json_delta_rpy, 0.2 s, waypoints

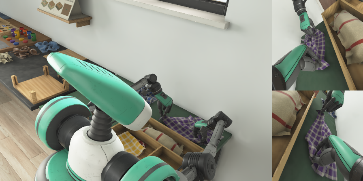R 685 -31 15, 5 -2 -100, 24 97 -1, 13, tips 15 27 124, 15 67 125, 7 43 72, -10 41 64, -22 40 58. L 662 194 54, 4 1 -100, -25 97 0, 0, tips 15 -38 126, 16 -52 126, 6 -45 63, -10 -43 56, -22 -42 51. Base. Camera -265 -458 888, 62 59 -52, 70 -71 5

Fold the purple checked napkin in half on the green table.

{"right": {"position": {"x": 0.9, "y": -0.2, "z": 0.5}, "rotation": {"roll": 0.0, "pitch": -0.1, "yaw": 0.0}, "grip": 0.14, "thumb": {"thumb_x": -0.2, "thumb_y": 0.6, "thumb_z": -0.4}, "index": {"index_x": 0.1, "index_y": -0.7, "index_z": -0.3}, "middle": {"middle_x": -0.2, "middle_y": 0.2, "middle_z": 0.0}, "ring": {"ring_x": 0.0, "ring_y": -0.1, "ring_z": -0.2}, "little": {"little_x": 0.1, "little_y": 0.0, "little_z": 0.4}}, "left": {"position": {"x": 0.4, "y": -0.1, "z": -0.2}, "thumb": {"thumb_x": 1.9, "thumb_y": -20.9, "thumb_z": -7.8}, "index": {"index_x": 3.9, "index_y": 18.3, "index_z": -7.8}, "middle": {"middle_x": 0.0, "middle_y": -0.1, "middle_z": 0.0}, "ring": {"ring_x": -0.4, "ring_y": 0.6, "ring_z": -0.4}, "little": {"little_x": 0.7, "little_y": 0.9, "little_z": 0.6}}, "base": {"forward": 0.0, "left": -0.2, "turn_left": 0.0}}
